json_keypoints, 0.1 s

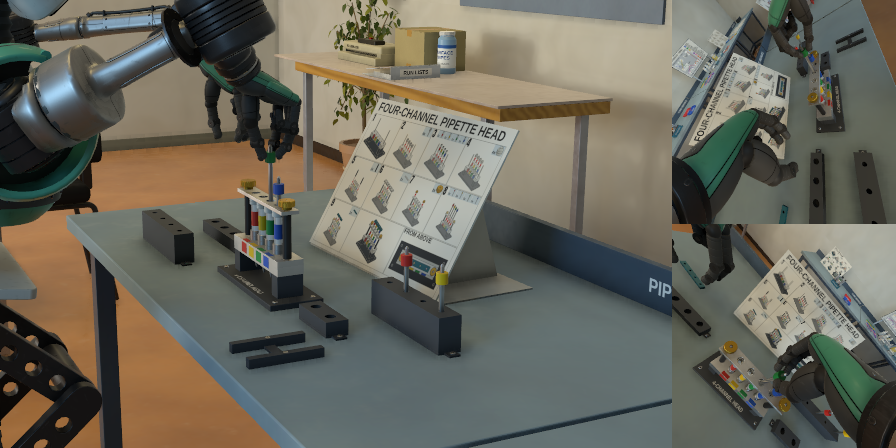R 467 -15 230, 2 -1 -100, 97 26 2, 10, tips 15 33 125, 24 57 126, 6 59 126, -10 41 61, -21 40 55. L 489 220 221, 0 0 -100, -49 87 0, 37, tips 15 -21 124, 24 -73 125, 6 -73 125, -10 -40 66, -21 -39 60. Base. Camera -206 -1621 548, 43 87 -24, 90 -44 0
{"right": {"points": [464.2, -14.0, 349.8, 452.3, -18.9, 229.5, 480.9, -11.3, 230.0], "thumb": [15.2, 33.0, 124.6], "index": [24.2, 56.7, 125.7], "middle": [5.8, 58.6, 125.5], "ring": [-9.7, 41.2, 60.9], "little": [-21.3, 39.7, 55.3]}, "left": {"points": [489.1, 219.7, 340.6, 475.1, 244.7, 220.7, 503.0, 194.9, 220.6], "thumb": [15.4, -20.8, 124.4], "index": [23.7, -73.0, 125.1], "middle": [6.4, -72.6, 125.2], "ring": [-9.9, -40.0, 66.2], "little": [-21.5, -38.7, 60.0]}, "base": [0.0, 0.0, 0.000]}

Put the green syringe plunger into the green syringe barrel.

{"right": {"points": [464.3, -14.6, 323.1, 457.1, -18.1, 203.0, 476.5, -13.0, 203.3], "thumb": [15.4, 38.2, 122.8], "index": [23.3, 56.3, 124.7], "middle": [6.1, 54.6, 123.9], "ring": [-9.8, 41.4, 60.9], "little": [-20.8, 39.5, 56.0]}, "left": {"points": [489.2, 219.7, 340.3, 475.2, 244.5, 220.4, 502.9, 195.0, 220.3], "thumb": [15.7, -21.0, 124.7], "index": [23.6, -73.1, 125.1], "middle": [5.5, -72.3, 125.3], "ring": [-9.9, -40.2, 65.6], "little": [-21.3, -38.6, 60.1]}, "base": [0.0, -0.1, 0.000]}
